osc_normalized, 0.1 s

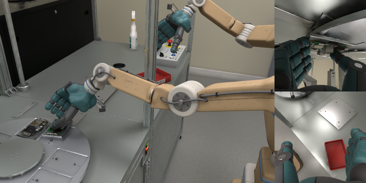R 602 -345 252, 45 52 -73, 72 -69 -4, 156, tips 0 -96 181, 43 93 184, 14 93 184, -14 93 184, -43 93 184. L 882 191 79, 67 33 -67, -50 86 -7, 55, tips 0 42 180, 43 -39 183, 14 -39 183, -14 -39 183, -43 -39 183. Camera 295 902 665, 30 -83 -47, -94 -34 1

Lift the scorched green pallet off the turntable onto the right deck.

[0.000, 0.000, 0.000, 0.000, 0.000, 0.000, -1.00, 0.000, 0.000, 0.000, 0.000, 0.000, 0.000, 0.000, 0.000, 0.000, 0.000, 0.000, 0.000, 0.000, 0.000, 0.000, -0.001, -0.005, 0.021, 0.000, 0.000, 0.000, 0.48, 0.000, 0.000, 0.000, 0.000, 0.000, 0.000, 0.000, 0.000, 0.000, 0.000, 0.000, 0.000, 0.000, 0.000, 0.000]
